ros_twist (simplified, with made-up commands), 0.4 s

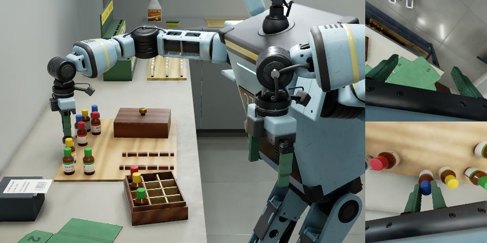R 599 -393 99, 0 0 -100, -4 100 0, 20. L 314 399 283, 0 0 -100, 0 100 0, 110. Base. Camera 818 1233 761, -33 -87 -37, -93 36 0

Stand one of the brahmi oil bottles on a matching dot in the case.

right_twist: {linear: {x: -0.012, y: 0.036, z: 0.182}, angular: {x: 0.00, y: 0.00, z: 0.00}}
right_gripper: {position: 0.001}
left_twist: {linear: {x: 0.000, y: 0.000, z: 0.000}, angular: {x: 0.00, y: 0.00, z: 0.00}}
left_gripper: {position: 0.110}
cmd_vel: {linear: {x: 0.000, y: 0.000}, angular: {z: 0.000}}
